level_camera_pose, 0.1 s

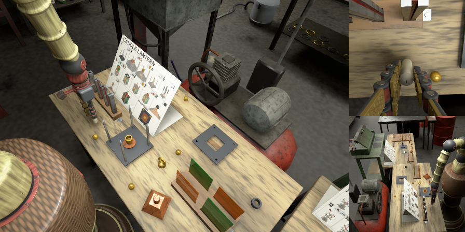R -323 775 599, 0 100 -1, 66 0 -75, 20. Camera 863, 5 79 61, 100 -6 0
R419694400500600499566500425020

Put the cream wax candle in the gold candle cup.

R424684396500600499566499425016
